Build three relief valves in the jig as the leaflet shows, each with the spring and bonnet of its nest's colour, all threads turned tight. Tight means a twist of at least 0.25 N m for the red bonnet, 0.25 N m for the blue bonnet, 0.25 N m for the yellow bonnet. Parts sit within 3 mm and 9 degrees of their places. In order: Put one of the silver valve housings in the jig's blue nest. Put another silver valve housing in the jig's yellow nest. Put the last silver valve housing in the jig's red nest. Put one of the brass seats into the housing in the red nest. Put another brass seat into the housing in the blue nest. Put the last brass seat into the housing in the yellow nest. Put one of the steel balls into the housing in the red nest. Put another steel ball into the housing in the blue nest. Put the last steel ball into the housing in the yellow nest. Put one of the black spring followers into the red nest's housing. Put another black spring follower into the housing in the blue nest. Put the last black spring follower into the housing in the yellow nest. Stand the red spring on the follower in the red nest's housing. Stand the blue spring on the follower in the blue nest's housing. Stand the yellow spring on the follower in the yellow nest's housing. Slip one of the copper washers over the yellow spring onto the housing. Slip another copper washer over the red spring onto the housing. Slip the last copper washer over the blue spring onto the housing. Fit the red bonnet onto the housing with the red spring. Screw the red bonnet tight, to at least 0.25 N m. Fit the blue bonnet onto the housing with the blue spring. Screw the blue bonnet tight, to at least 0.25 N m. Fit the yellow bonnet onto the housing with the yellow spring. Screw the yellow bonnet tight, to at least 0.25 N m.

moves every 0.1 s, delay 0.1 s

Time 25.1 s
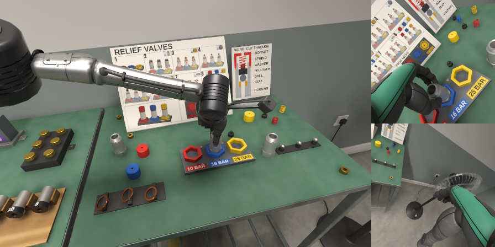C538 R636517252499600501529500596096t515488623i521606624m504606625r487607622l472604602e620541187 L516588346501600501489502401027t515475624i524432625m506433625r490458556l478459551e430518310 E518530

hold
hold
Lt500490498i499506499m500505498
L500498500t499500500i500501500m500501500
Lt500501500i500499500m500499500
Lt500501500i500498500m500498500
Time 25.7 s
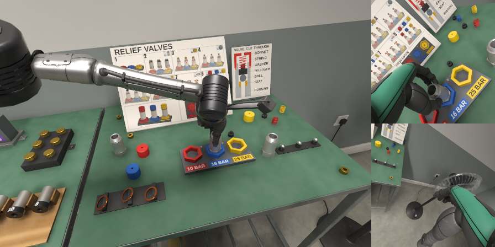C538 R636517252499600501529500596096t515488623i521606624m504606625r487607622l472604602e620541187 L516588346501600501489502401029t515477625i524432625m506433626r490458556l478459551e430518310 E518530

Lt500501500i500497500m500498500
Lt500502500i500497500m500497500
L500500499t500508500i500492500m500491500r500500503l500501503
Lt500507500r500501504
Lr500503504l501502506
